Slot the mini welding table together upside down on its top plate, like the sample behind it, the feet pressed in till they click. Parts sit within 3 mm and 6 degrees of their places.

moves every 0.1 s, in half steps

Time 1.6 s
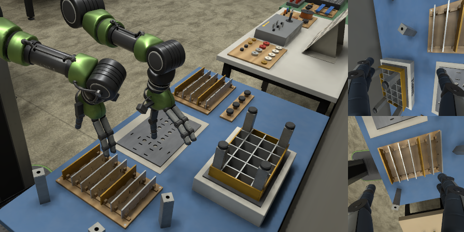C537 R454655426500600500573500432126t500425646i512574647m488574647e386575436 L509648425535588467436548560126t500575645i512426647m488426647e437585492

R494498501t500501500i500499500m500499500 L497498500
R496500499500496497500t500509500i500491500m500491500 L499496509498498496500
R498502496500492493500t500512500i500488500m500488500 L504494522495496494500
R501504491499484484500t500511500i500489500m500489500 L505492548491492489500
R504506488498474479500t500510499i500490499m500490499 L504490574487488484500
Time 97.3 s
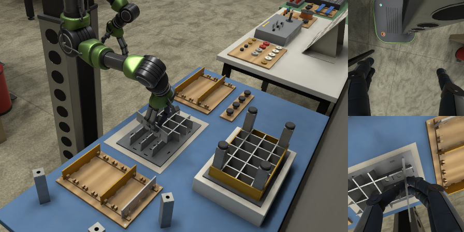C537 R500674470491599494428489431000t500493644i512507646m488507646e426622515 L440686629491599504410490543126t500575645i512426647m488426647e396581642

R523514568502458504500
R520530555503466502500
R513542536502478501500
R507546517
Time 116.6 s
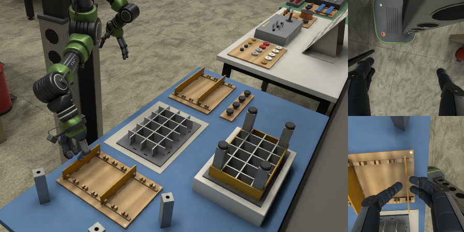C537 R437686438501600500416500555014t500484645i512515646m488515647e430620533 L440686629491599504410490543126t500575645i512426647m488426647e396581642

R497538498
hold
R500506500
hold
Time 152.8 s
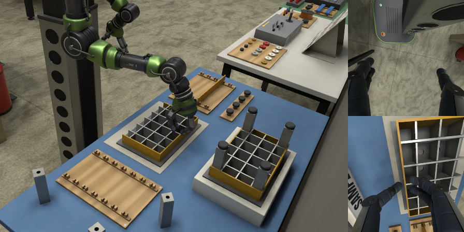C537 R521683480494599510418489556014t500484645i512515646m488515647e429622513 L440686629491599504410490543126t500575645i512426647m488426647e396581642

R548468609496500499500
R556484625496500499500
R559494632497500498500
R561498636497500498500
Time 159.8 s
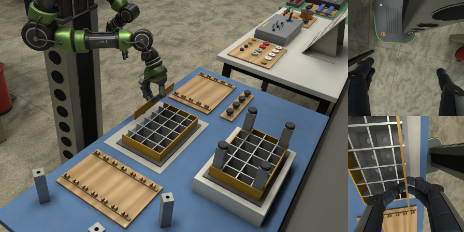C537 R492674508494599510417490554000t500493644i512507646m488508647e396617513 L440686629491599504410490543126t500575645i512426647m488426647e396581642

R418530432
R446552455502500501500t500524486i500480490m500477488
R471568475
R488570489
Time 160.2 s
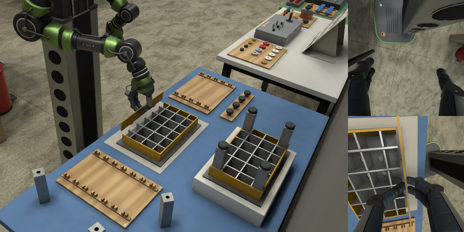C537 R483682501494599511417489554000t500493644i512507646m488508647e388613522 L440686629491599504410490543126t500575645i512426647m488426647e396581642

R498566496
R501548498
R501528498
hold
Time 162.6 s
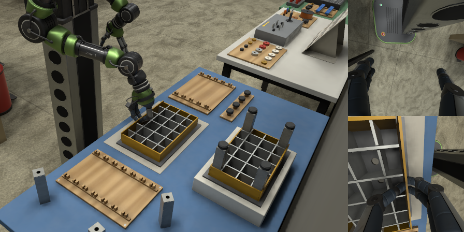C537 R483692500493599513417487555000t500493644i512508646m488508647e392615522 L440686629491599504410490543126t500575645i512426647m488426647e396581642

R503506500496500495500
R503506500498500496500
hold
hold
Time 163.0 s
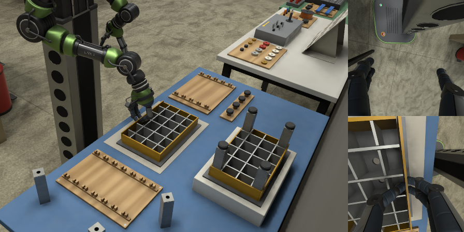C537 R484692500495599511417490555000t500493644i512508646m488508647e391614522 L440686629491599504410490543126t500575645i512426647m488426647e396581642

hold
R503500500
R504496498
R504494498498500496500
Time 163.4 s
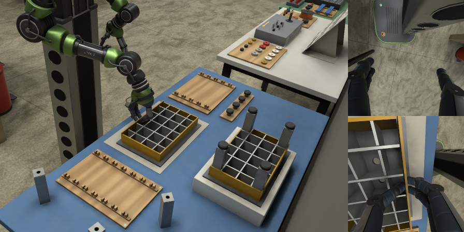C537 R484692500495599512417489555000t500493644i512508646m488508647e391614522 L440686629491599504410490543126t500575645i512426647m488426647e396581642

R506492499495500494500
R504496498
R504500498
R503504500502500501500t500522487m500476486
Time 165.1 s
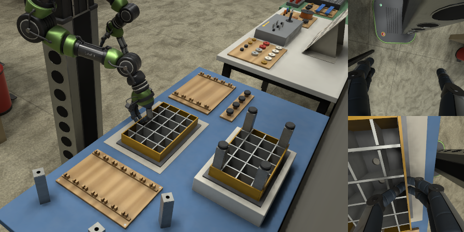C537 R484693500495599511417490555000t500493644i512508646m488507647e391614522 L440686629491599504410490543126t500575645i512426647m488426647e396581642

Rt500506498i500495498m500493497
R503502500t500499500i500501500m500501500
Rt500498500i500502500m500502500
R502494501t500497500i500503500m500503500
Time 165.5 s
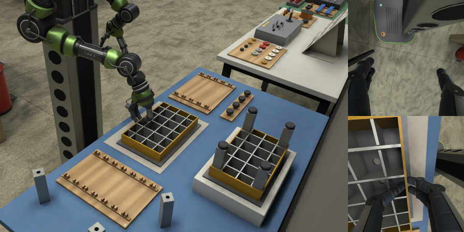C537 R484693500495599511417490555002t500491645i512510646m488510647e391614522 L440686629491599504410490543126t500575645i512426647m488426647e396581642

R500480500t500496500i500504500m500504500
R500448500t500487500i500512500m500513499
R500422500t500479501i500520501m500520500
R500414500t500478501i500521501m500521500
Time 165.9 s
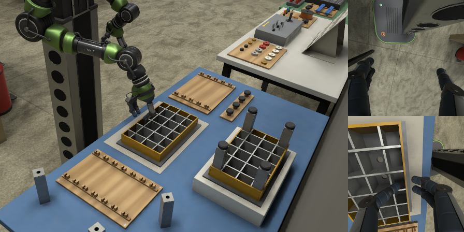C537 R484685500496599511417490555032t500475645i512524647m488524647e390614522 L440686629491599504410490543126t500575645i512426647m488426647e396581642

R500426500i500515500m500515500
R500452500
Rt500497500
hold
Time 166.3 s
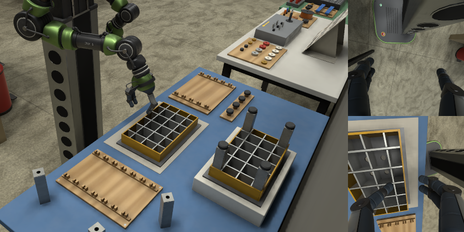C537 R484678500495599511417490555053t500465646i512534646m488535647e388613523 L440686629491599504410490543126t500575645i512426647m488426647e396581642

hold
hold
hold
B503494494
B508483483
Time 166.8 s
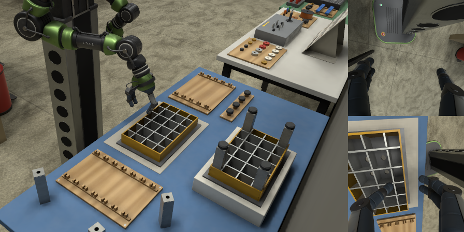C537 R484677499495599511417490555054t500464646i512535646m488535647e388613522 L440686628491599504410490543126t500575645i512426647m488426647e396581642

B514470471
B519459461
B523450452
B525443446
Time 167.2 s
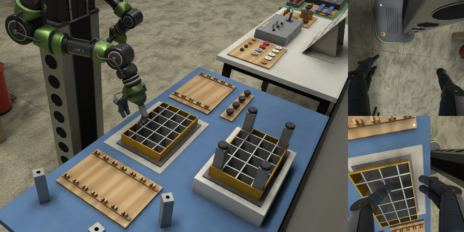C537 R478677482496599511422490562054t500464646i512535646m488535647e384613510 L446686614491600504414490551126t500575645i512426647m488426647e404581627

B526440443
B526440443
B525443445
B522449450
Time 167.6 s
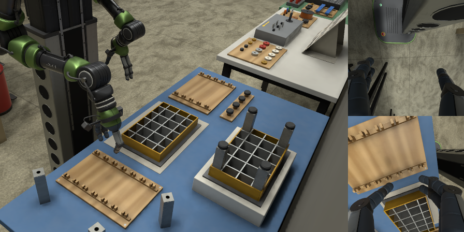C537 R460678443498599512435490575054t500464646i512535646m488535647e374613491 L452685579492599507425490565126t500575645i512426647m488426647e413581604

B519457458
B515468468
B510479480
B504491491
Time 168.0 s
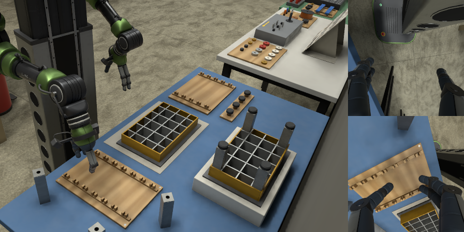C537 R447678425500599513442489581054t500464646i512535646m488535647e367613481 L453685560493599508432490572126t500575645i512426647m488426647e417581590

hold
hold
hold
hold
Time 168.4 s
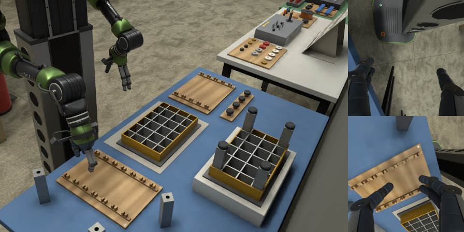C537 R447677426500599512442490581054t500464646i512535646m488535647e366613481 L453686562493599507432490573126t500575645i512426647m488426647e417581590

hold
hold
hold
hold
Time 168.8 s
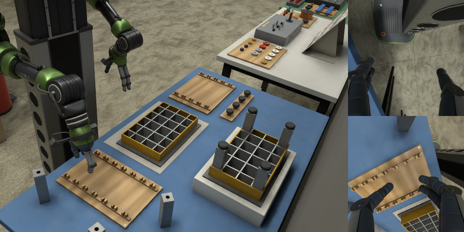C537 R447678425500599512443490581054t500464646i512535646m488535647e366613481 L453685561493599507432490572126t500575645i512426647m488426647e417581590

R502498501
hold
hold
hold
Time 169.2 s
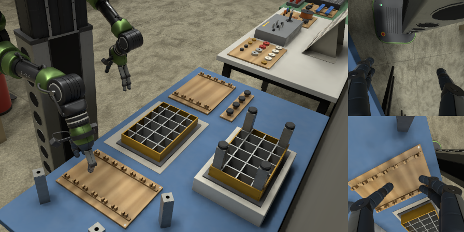C537 R447677425500599512443490581054t500464646i512535646m488535647e367613481 L453686561493599507432490572126t500575645i512426647m488426647e417581590

R506470495
R517442490500502500500
R543426477497508500500
R568434462496512502500
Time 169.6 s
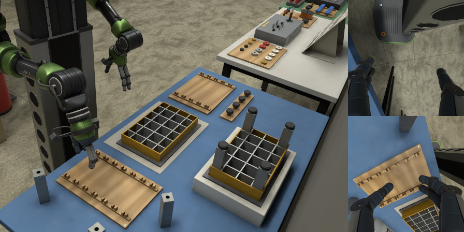C537 R449671424500599512443490582054t500464646i512535646m488535647e368614480 L453686561493599507432490572126t500575645i512426647m488426647e417581590

R593456448494516501500
R607476438494518501500
R615490434494520501500
R619496432494522501500
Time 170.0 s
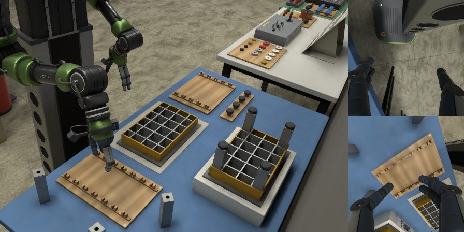C537 R465665415500600509452492587054t500464646i512535646m488535647e383620468 L453686561493599507432490572126t500575645i512426647m488426647e417581590

R619498432492522501500
R618500434492522501500
R618498434492520501500
R618498434493520500500
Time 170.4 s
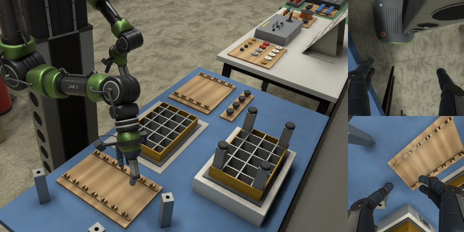C537 R484665404500600505463495593054t500464646i512535646m488535647e402622457 L453686561493599507432490572126t500575645i512426647m488426647e417581590

R618498434493520500500
R614500436493520500500
R594510446493516500500
R569520461496512499500
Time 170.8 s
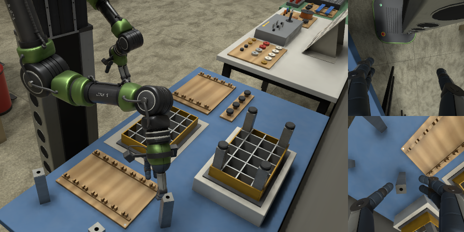C537 R502665394500600502473498596054t500464646i512535646m488535647e421619448 L453686561493599507432490572126t500575645i512426647m488426647e417581590

R539524479
R517522490498504499500
R504514498
hold
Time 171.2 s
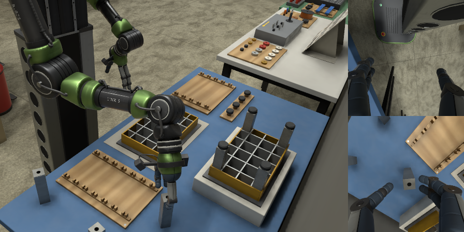C537 R507669391500600500476499597054t500464646i512535646m488535647e426618446 L453686561493599507432490572126t500575645i512426647m488426647e417581590

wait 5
R497498500
hold
hold
hold
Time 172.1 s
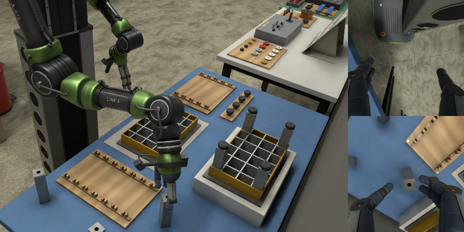C537 R507669391500600500476500597054t500464646i512535646m488535647e425618446 L453686561493599507432490572126t500575645i512426647m488426647e417581590

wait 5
R504504508500498500500
R511506515
R511506515
R508504510500498500500
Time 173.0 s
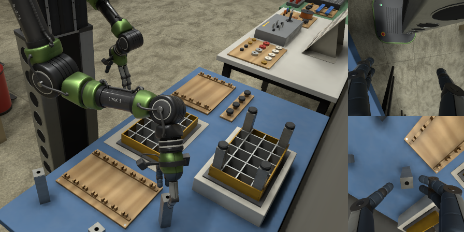C537 R509670393500600500475500597054t500464646i512535646m488535647e426618446 L453686561493599507432490572126t500575645i512426647m488426647e417581590

hold
hold
hold
R497510500t500504500i500496500m500496500
R497520500t500505500i500495500m500495500
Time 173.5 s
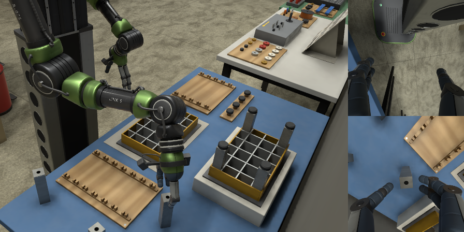C537 R509671393500600500475500597053t500465646i512534646m488535647e426618446 L453686561493599507432490572126t500575645i512426647m488426647e417581590

R499528502t500505500m500495500
R500530500498500499500t500505500i500495500m500495500
R500524500t500505500i500495500m500495500
R498518499t500505500i500495500m500495500
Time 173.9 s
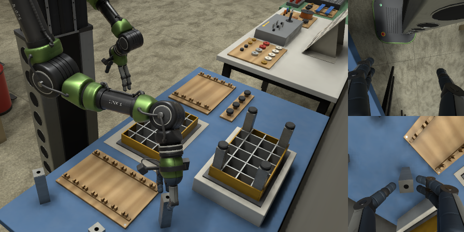C537 R509675393500600500475500597040t500471646i512528646m488529647e426618446 L453686561493599507432490572126t500575645i512426647m488426647e417581590

Rt500505500i500495500m500495500
Rt500505500i500495500m500495500
Rt500505500i500495500m500495500
Rt500505500i500495500m500495500
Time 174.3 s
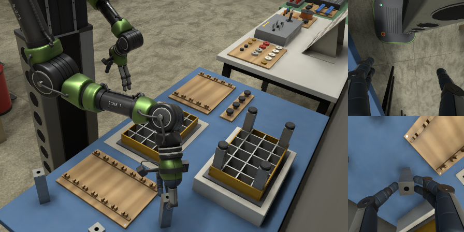C537 R509677393500600500475500597029t500477646i512523646m488523647e426618446 L453686561493599507432490572126t500575645i512426647m488426647e417581590

Rt500506500i500499500m500495500
Rt500506498i500496499m500496499
Rt500516493i500488496m500487495
R500494500t500525487i500479492m500479491
R500466503t500527486i500477491m500477490
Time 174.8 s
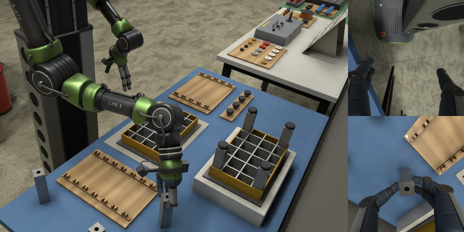C537 R509676393500600500475500597024t500481644i512522646m488522647e426618446 L453686561493599507432490572126t500575645i512426647m488426647e417581590

R501434508t500526487i500477491m500477491
R504408525500496500500t500525488
R507400549500490500500
R514418581500484497500
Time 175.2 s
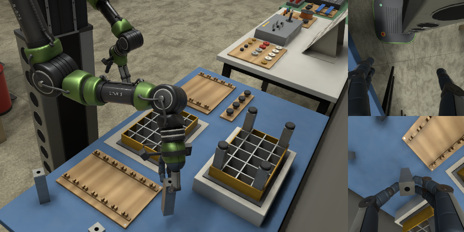C537 R510663397501600499472501596024t500481644i512522646m488522647e426618447 L453685561493599507432490572126t500575645i512426647m488426647e417581590

R519444609501480496500
R522470628501478496500
R524486637501476496500
R524494639501474496500
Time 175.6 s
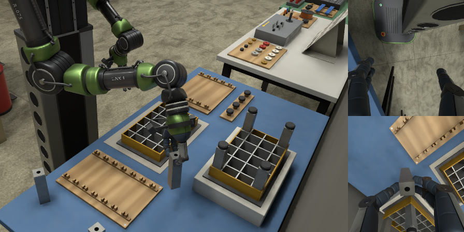C537 R513658417503600499460502592024t500481644i512522646m488522647e423619452 L453686561493599507432490572126t500575645i512426647m488426647e417581590

R524500639502474494500
R526498640502474494500
R526500640502474494500
R525498642502474494500
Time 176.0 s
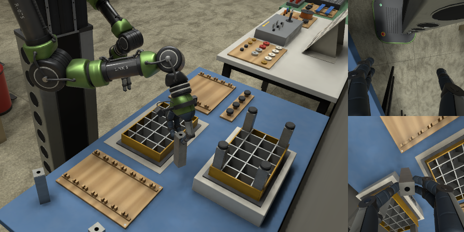C537 R518658440506600500448503585024t500481644i512522646m488522647e421620457 L453686561493599507432490572126t500575645i512426647m488426647e417581590

R523500641502474494500
R524498639500474493500
R524498639500474493500
R526498640502474494500
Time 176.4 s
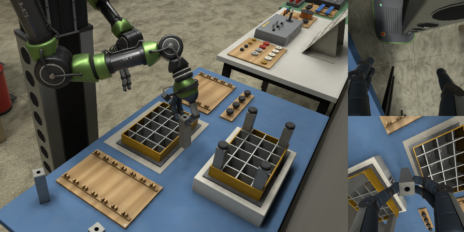C537 R522658462510600501436506577024t500481644i512522646m488522647e421620461 L453686561493599507432490572126t500575645i512426647m488426647e417581590

R526500640502474494500
R526498640502474494500
R524500639501474496500
R524498639502474494500
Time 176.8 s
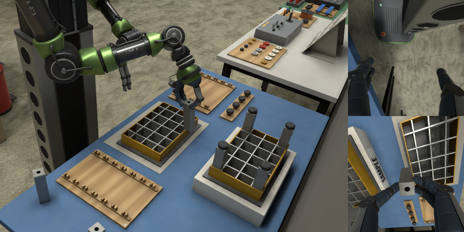C537 R526658485512599502426508567024t500481644i512522646m488522647e426618467 L453686561493599507432490572126t500575645i512426647m488426647e417581590

R525500635502474494500t500524489i500476491m500476490
R520508614502478494500
R515518589501482496500
R506522553
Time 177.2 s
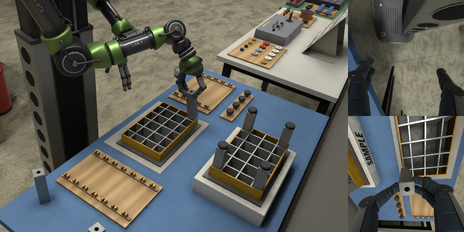C537 R530660503514599504419509557024t500481644i512522646m488522647e430616473 L453686561493599507432490572126t500575645i512426647m488426647e417581590

R504522525
R500514507
hold
hold
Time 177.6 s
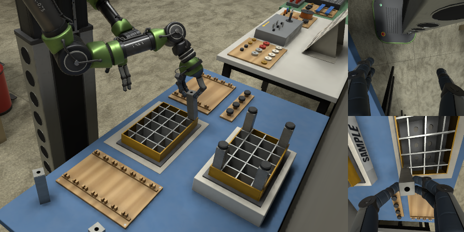C537 R530663506514599504418510556024t500481644i512522646m488522647e431616474 L453686561493599507432490572126t500575645i512426647m488426647e417581590

hold
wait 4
R498498496
hold
hold
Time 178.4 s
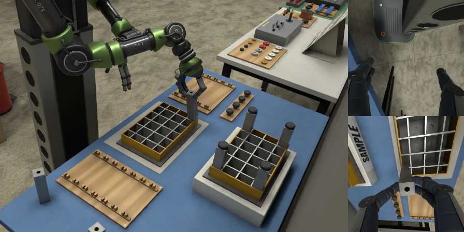C537 R530663505514599504418510556024t500481644i512522646m488522647e431616474 L453686561493599507432490572126t500575645i512426647m488426647e417581590

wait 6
R501498506503498500500
R503500510504494501500
R505504511
R501508506
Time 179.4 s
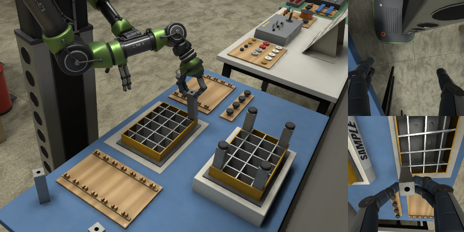C537 R531663507514599506417508554024t500481644i512522646m488522647e431616474 L453686561493599507432490572126t500575645i512426647m488426647e417581590

R493508500
R487506498499500502500t500523490i500476490m500475490
R494504498499500509500
R509504501496500519500
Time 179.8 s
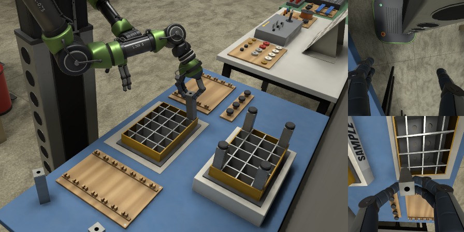C537 R530665507512599506416507554024t500481644i512522646m488521647e431616474 L453686561493599507432490572126t500575645i512426647m488426647e417581590

R525506503496500527500
R531508505495500528500
R522506503495500521500
hold
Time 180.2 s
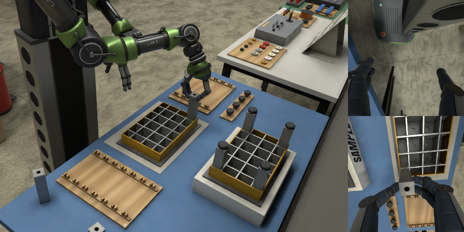C537 R534666508498600503416497554024t500481644i512521646m488521647e441610478 L454686561493599507432490572126t500575645i512426647m488426647e417581590

R501498498499500504500
hold
hold
hold
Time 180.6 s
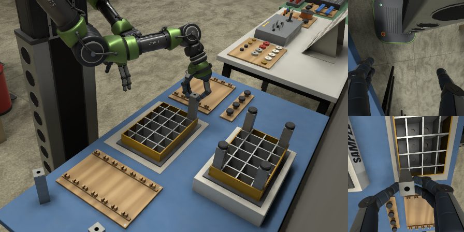C537 R534666508497600503416496554024t500481644i512521646m488521647e443610479 L453686561493599507432490572126t500575645i512426647m488426647e417581589

R504510501499500504500
R506524502500500507500
R506536502
R501538498
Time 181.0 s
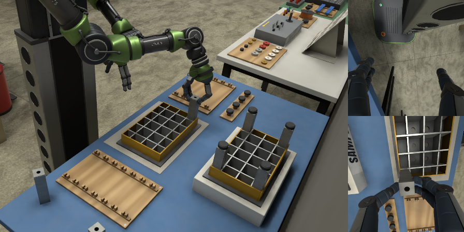C537 R535670508494600503416494554024t500481644i512521646m488521647e445608480 L453686561493599507432490572126t500575645i512426647m488426647e417581590

R497532498500500497500
R497524498501500496500
R496514499
hold
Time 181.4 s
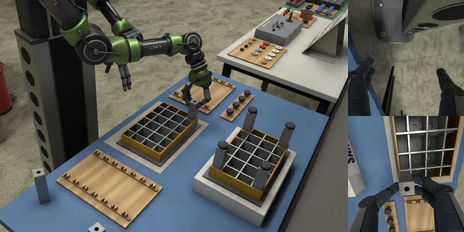C537 R535674508496600503416495554024t500481644i512521646m488521647e445608479 L453686561493599507432490572126t500575645i512426647m488426647e417581589

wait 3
Rt500512496i500487496m500487496
Rt500501500i500499500m500499500
R497496498t500499500i500501500m500501500
R497492498t500498500i500503500m500503500
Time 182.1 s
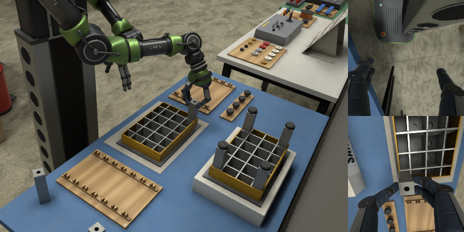C537 R535674508496600503416495554027t500479645i512523647m488523647e445608479 L453686561493599507432490572126t500575645i512426647m488426647e417581590

R498478499t500497500i500504500m500504500
R498464499t500492500i500508500m500508500
R498454499t500487500i500511500m500511500
R495456494500502500500
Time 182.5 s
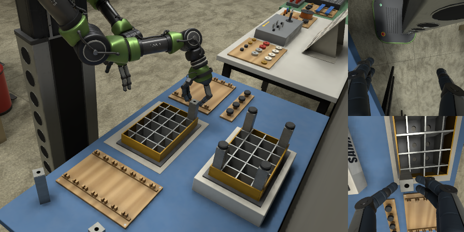C537 R535670508496600503416495554042t500471645i512530647m488530647e444609479 L453686561493599507432490572126t500575645i512426647m488426647e417581590

R477464477500512500500t500493500i500505500
R453476452500524500500
R430486429498534499500
R415494413497542500500
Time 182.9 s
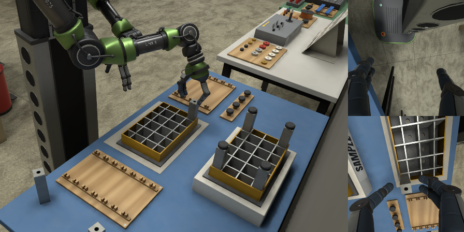C537 R529665502497600503422495562053t500465645i512535647m488535647e439612476 L453686561493599507432490572126t500575645i512426647m488426647e417581590

R408498405497546500500
R404500403499548502500
R404500403499550502500
R406500404499550502500
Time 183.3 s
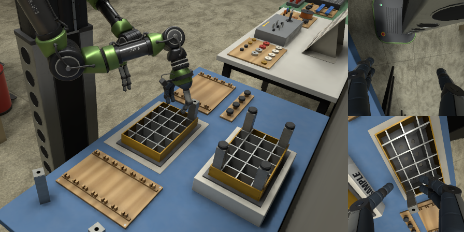C537 R514665487498600503440496580053t500465645i512535647m488535647e426618468 L453686561493599507432490572126t500575645i512426647m488426647e417581590

R404500403497550500500
R404500403497548500500
R402500404497548500500
R402500406499548502500
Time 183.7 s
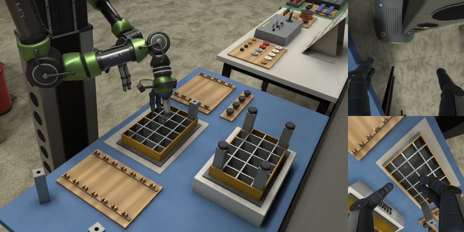C537 R499665472499600503464496593053t500465645i512535647m488535647e412622462 L453686561493599507432490572126t500575645i512426647m488426647e417581590

R401500408499548502500
R400502410498548503500
R399502411496550502500
R396502415496550502500
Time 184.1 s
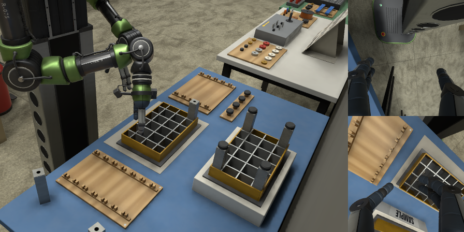C537 R483665457499600503491497600053t500465645i512535647m488535647e399622458 L453686561493599507432490572126t500575645i512426647m488426647e417581590

R395500416497548500500
R395500416497548500500
R394500418499548502500
R394500421499548502500
